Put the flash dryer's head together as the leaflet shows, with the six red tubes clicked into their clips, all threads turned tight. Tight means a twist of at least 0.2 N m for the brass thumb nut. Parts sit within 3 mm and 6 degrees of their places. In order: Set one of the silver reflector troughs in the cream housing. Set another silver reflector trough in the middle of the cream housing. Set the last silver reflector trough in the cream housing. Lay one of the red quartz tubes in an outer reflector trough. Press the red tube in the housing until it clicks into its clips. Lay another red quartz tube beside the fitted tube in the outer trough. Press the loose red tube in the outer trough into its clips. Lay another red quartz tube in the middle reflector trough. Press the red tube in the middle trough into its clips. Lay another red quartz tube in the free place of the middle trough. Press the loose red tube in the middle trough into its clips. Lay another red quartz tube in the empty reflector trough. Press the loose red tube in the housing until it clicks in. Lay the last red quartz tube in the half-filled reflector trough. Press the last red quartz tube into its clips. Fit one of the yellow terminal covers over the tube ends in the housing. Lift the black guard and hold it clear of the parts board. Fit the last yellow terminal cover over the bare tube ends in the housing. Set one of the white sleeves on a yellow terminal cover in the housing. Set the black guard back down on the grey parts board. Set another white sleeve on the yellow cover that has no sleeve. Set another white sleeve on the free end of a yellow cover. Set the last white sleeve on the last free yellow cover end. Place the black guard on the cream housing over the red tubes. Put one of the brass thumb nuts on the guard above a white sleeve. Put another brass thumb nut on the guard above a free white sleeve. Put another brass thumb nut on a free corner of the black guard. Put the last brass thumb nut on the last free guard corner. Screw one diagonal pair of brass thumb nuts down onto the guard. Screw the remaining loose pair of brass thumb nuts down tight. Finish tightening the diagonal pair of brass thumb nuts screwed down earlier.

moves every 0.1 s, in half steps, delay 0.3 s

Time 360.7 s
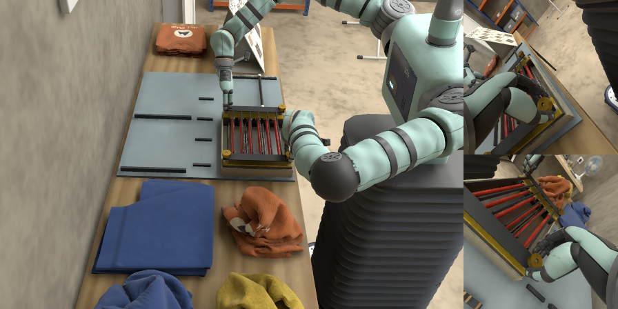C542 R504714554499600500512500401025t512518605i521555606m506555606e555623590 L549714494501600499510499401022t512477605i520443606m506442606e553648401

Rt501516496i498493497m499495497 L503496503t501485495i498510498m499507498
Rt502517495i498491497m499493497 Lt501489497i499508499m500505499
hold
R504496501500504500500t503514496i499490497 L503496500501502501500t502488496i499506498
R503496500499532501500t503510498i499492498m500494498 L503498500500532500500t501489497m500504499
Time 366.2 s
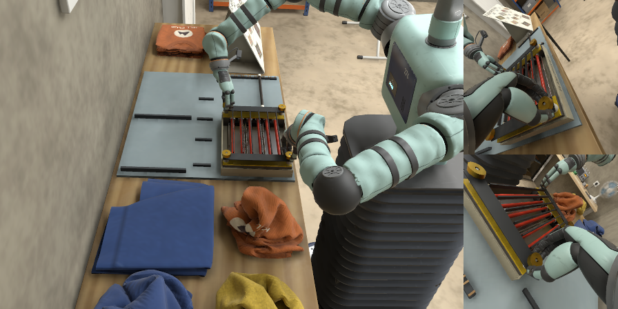C542 R504714553500600500522501403019t512522604i520553605m505553604e553628588 L549714493501600500522500402019t513475604i520442605m506444606e555653399

R504494496499604501500t504514496 L503496500503604500500t501485495
R503496494499610501500t505514496 L504496498503610500500
R503496494499612501500 L504496498501612499500
R503494497499612501500t504513497i499494498m500495498e482472458 L504496498500610500500t500489497i499506499m500506498
R503494497500612500500t502505499i500498499m500499499e484502477 L504496498500610500500t500496499i500502499m500502499
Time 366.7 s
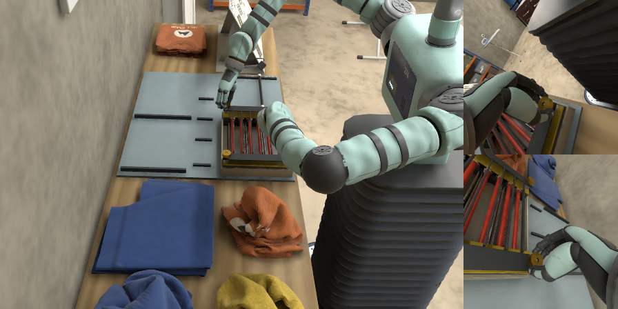C542 R503714554499600501435500424017t510523604i520553605m505552605e561617596 L549714494500600500435500424018t514475604i520444605m505446605e550649409

R504496496500602500500t500501500i500501500m500501500e486532498 L504496498499602501500t500501500i500499500m500499500
R507498496501528499500t500500499i500502500m500502500e508544535 L503496497499528501500i500498500
R506496497501444499500t501499500i500503500m500502500e527530553 L503496497499442501500t500501500i500498500m500498500
R506496497501402499500t501498500i500503500m500502500 L504498496499400501500i500498500m500498500
R506494497500392500500t501497500i500503500m500503500 L501496496499390501500i500499500m500498500
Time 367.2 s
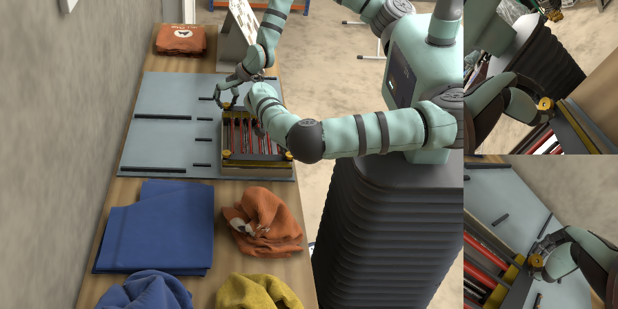C542 R503714553499600500400499506020t509520604i520553605m505553605e558614591 L549714494501600500400501507021t514477604i520443605m505445605e545651431

R504494498499390501500t500498500 L501498496500388500500i500501500e521494413
R503494500499390501500i500502500m500502500e469496454 L501498496501390501500
R504496501501394499500t501501500m500502500e474526473 L500498497501394501500t500501500i500501500m500499500
R506498503503398497500t503502500m500500501e478552491 L501498499500396500500t499499500m501500500
R504498504501402499500t502506500i500497500m500496500e480566492 L504496501500402500500t499495500i500499500m501504500e514492467
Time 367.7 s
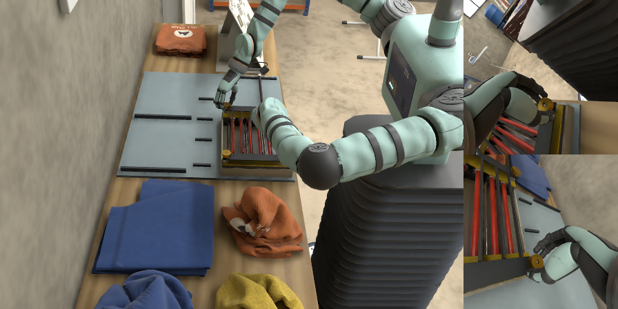C542 R503714553498600500435499424027t510518604i520557605m505557605e560614594 L549714494500600499435499424024t514478604i520442605m505443605e548651413

R503496503501406499500t501501500m500496500e475566480 L507496501503408500500t499495500m501500500e528560464
R504498501501424499500m500495500 L503496500503422500500t500498500m500499500e529582472
R504498498501462499500t500499500i500501500m501500500 L501496499503458503500t502494498i500502500m500502499
R506498500501504499500t501505500i499499500m500499500 L503496500501504501500t502489496i500505499m499506498
R506498503500552500500t501511498i499497499m500497498 L506498503500554500500t502484495i499507499m499508498
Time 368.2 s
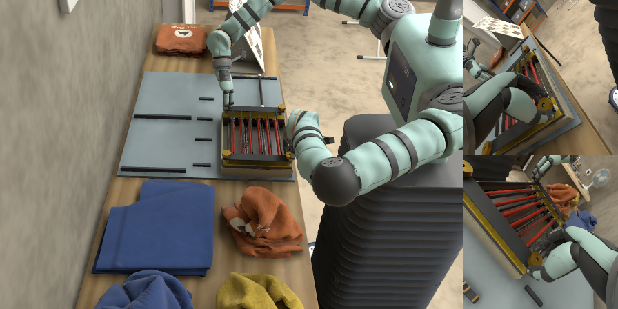C542 R503714554499600500522501402022t512521604i520556605m505555605e554626589 L549714494501600499521499402022t511477605i520441605m506443605e553650400

R504496501499586501500t501512497i499495499m500496498 L503498503499586501500t502491498i499504499m500504499e478450523
R504496498499602501500t502508498i500497499 L501496501499598501500
R506494497497606500500t503509498i500496499m500495498 L503496503500602500500t501489497i500505499m500504499
R504494496497608500500t503511497i499495499 L504496501501608499500t500487496i500506499
R503494494499610501500t503513497m499494498 L506496500503610497500t500486495m500504498
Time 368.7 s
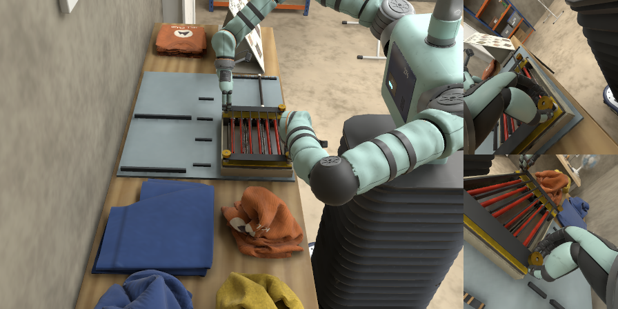C542 R503714554499600501487501401019t511523604i520555605m506554605e556624593 L549714493500600499487499401018t513475604i519443605m505445605e553649401

R503494494499612501500t504514496i499495499 L506496500501612499500t500484495i499507498m500506498
R501494496499612501500t503511497i500497499m500496498e482478461 L504496498501612501500t501488497i499505499m500504499
R501494496500612500500t501504499i500499499m500499499e484506479 L506496497501612501500t500496499i500501500m500501500
R503494497501604499500t501500500i500501500m501501500e483532492 L506496497499604501500t500501500i500499500m500499500
R506496497503564500500t501500500i500503500m500502500 L503496497499564501500i500498500m500498500
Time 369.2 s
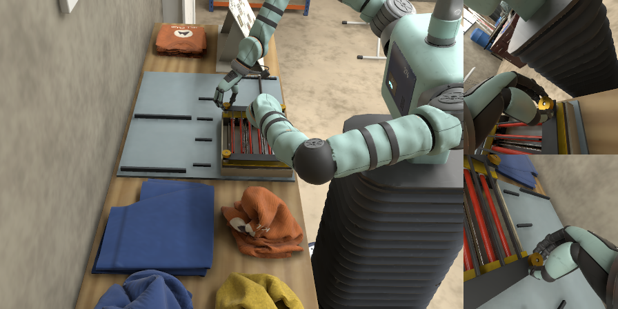C542 R503714554499600500409499459018t511522604i519553605m505552604e560612593 L549714494501600500409501459017t512475604i520444605m505446604e548652418

R507496496501524501500t502499500i500503501m500503501 L503496497499524501500t500501500i500497500m500497500
Rt501499500i500503500m500502500 Lt500501500m500497500
R503496497t501499500i500501500 Li500499500
R501498499501492499500m500501500e503508508 L501498499500492500500i500501500
R503498500501454499500e524526544 L501498499500454500500
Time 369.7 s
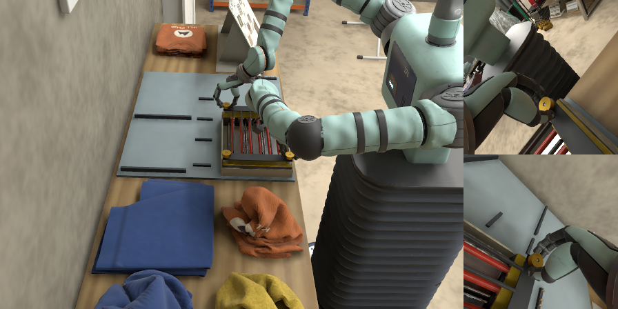C542 R504714553499600500402499518023t510520604i519556605m505556605e557616590 L549714494501600500402501518023t513478605i520441605m505443605e545651434

R503498500500414500500 L503498497499412501500
R503494500500394500500 L503496497499394501500
R506496497500390500500i500501500m500501500 L501498496500390500500e518504410
R503494497499390501500t501500500 L500498494501390499500t500499499
R501492499500390500500i500502500m500502500e470492453 L501498496503390500500
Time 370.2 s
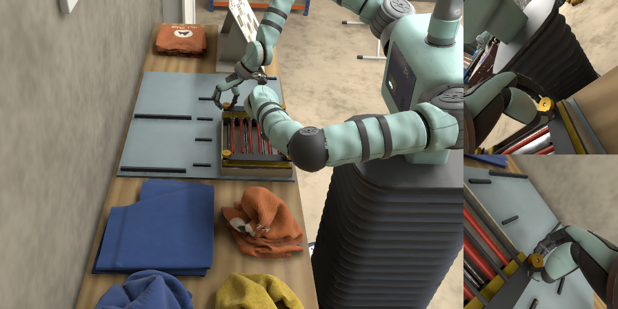C542 R504714554500600501403500475025t511520604i519557605m505557605e561618598 L549714494500600499403500474024t512479605i520442605m505442605e546652426

R503494500500392497500m500501500e476526473 L503500497501392501500t500501500
R504498501500396497500t501500500i501501500m500499500e477552487 L501498499500398500500t500500501i500501500m501501500
R503498506501400499500i500497501m500496500e477566490 L504496501500402500500t500497500i500502500m501499500e513492468
R502498504501404499500i500497501m500496500e474568478 L507496501501406499500t500496500i500499500e523550469
R501498501501428499500i500496500m500496500 L501494501503426500500t500495500i500499500
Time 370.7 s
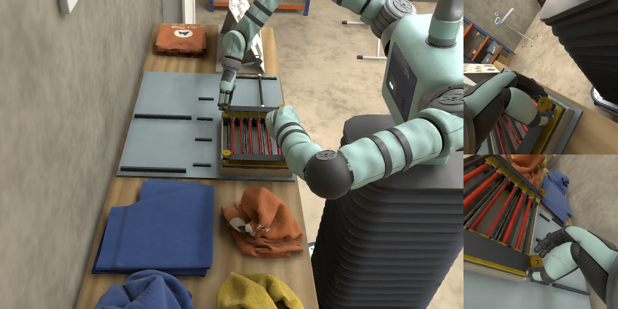C542 R504714553499600500471500404028t513518604i520559605m505559605e557616591 L549714493500600499472499404024t512479604i520442605m505442605e551649405

R501496499501466499500i500495500m500501500 L499494499503462503500t501496499i500501500m500502500
R504496498500514500500i500496500m500501500 L501498499501512501500t502491497i500505499m500505499
R504498501500562500500t500504499i500498499m500498499 L504498501500562500500t502485495i499508498m499507498
R503498503500590500500t500510498i499497498m500495498 L503498503499590501500e478450526
R501496501499600501500t501515497i499494498m500492498 L499496501500598500500t500489497i499506499
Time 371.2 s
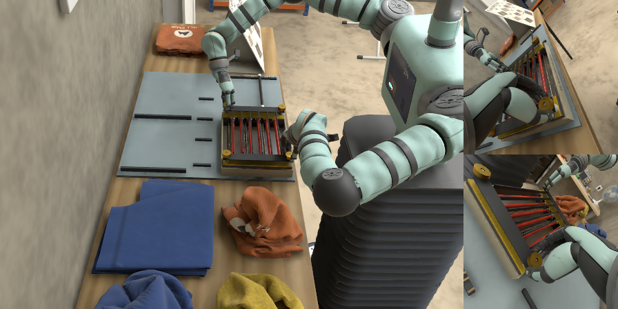C542 R504714553500600500530500405024t513519604i520554606m505556605e552628586 L549714493501600500530500405022t512476604i520442605m506442605e555655399

R501496499499602501500t502514497i499493498m500493498 L500496503501600499500t500488497
R501496496499606501500t503514497i499492498m499493498 L501496501501604499500t499487496
R501496496499608501500m499492497 L503496500501610499500
R501494496500610500500t503515496m500494498 L504496501501612499500i499506498
R500494497500612500500t502511498i499496499m500496499e483480465 L504496501500612500500t499490497i500504499m500503499
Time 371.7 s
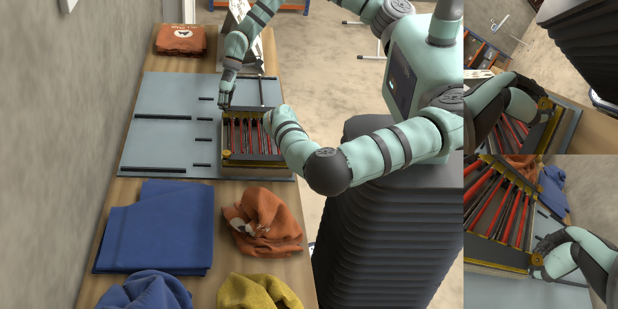C542 R504714553500600500448500415019t512522604i520553605m506553605e560619596 L549714493500600499448500414018t514475604i520444605m505444604e551648406

R501496499500612503500t501503500i500499500m500499500e485514486 L504494501500612500500t500497499i500501500m500501500
R504496498501590501500t500501500i500502500m500501500e489540509 L504494501500590500500t500501500i500499500m500499500
R507496498501510499500t501500500i500502500m500502500e514540535 L504496498499510501500t500501500i500498500m500498500
R504498498501430499500t501499500i500503500m500502500 L504496498499432501500t499501500i500497500m500497500
R504496498501396501500t501498500i500502500m500502500 L503496497499396501500m500499500
